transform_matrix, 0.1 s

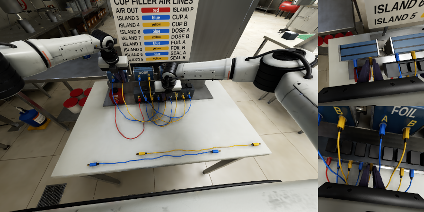R 607 -88 888, 35 1 -94, 1 -100 0, 13. L 700 162 975, 34 0 -94, 0 -100 0, 13. Base. Head -5 50. Camera 148 -7 1367, 64 -6 -77, -9 -100 0
right matrix: 0.938 0.009 0.347 0.607 0.007 -1.000 0.006 -0.088 0.347 -0.003 -0.938 0.888; gripper: 0.013
left matrix: 0.940 0.003 0.342 0.700 0.002 -1.000 0.002 0.162 0.342 -0.001 -0.940 0.975; gripper: 0.013
base: 0.000 0.000 0.000
head: -0.094 0.872

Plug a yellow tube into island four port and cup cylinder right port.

right matrix: 0.938 0.006 0.347 0.605 0.006 -1.000 0.003 -0.089 0.347 -0.001 -0.938 0.889; gripper: 0.028
left matrix: 0.940 0.005 0.341 0.697 0.004 -1.000 0.005 0.162 0.341 -0.003 -0.940 0.976; gripper: 0.024
